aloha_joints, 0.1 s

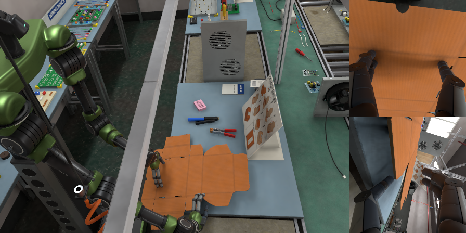R joints 11 33 30 51 -54 -125, 674 -122 52, 26 95 -16, -30 24 92, 60, tips 0 -39 146, 12 38 147, -12 38 147. L joints -35 1 90 -38 -105 -57, 440 64 13, 17 -1 -98, 1 100 -1, 126, tips 0 75 145, 12 -73 146, -12 -74 146. Torso joints 713. Base. Camera 751 -872 1342, -15 71 -69, 99 10 -11
[-0.611, 0.024, 1.564, -0.668, -1.837, -1.000, 1.00, 0.000, 0.075, 0.145, 0.012, -0.073, 0.146, -0.012, -0.074, 0.146, 0.184, 0.574, 0.518, 0.899, -0.947, -2.176, 0.47, 0.000, -0.039, 0.146, 0.012, 0.038, 0.147, -0.012, 0.038, 0.147, 0.713, 0.000, 0.000, 0.000]

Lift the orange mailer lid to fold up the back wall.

[-0.603, 0.023, 1.558, -0.658, -1.823, -1.002, 1.00, 0.000, 0.072, 0.147, 0.012, -0.073, 0.147, -0.012, -0.073, 0.147, 0.134, 0.614, 0.431, 0.942, -0.918, -2.200, 0.48, 0.000, -0.039, 0.146, 0.012, 0.038, 0.147, -0.012, 0.038, 0.147, 0.713, 0.000, 0.000, 0.000]
